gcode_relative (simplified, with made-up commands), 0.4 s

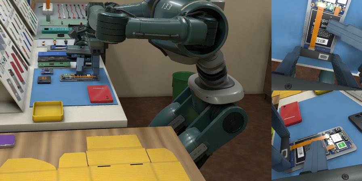R 417 -8 23, 15 89 -43, 99 -15 1, 0. L 360 11 37, -1 -1 -100, 0 -100 1, 62. Base. Camera 507 1454 487, -19 -92 -34, -98 19 5

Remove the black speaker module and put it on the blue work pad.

T2 G91 G1 X36.3 Y51.4 Z6.3 A0.0 B0.0 C0.0 S52.2
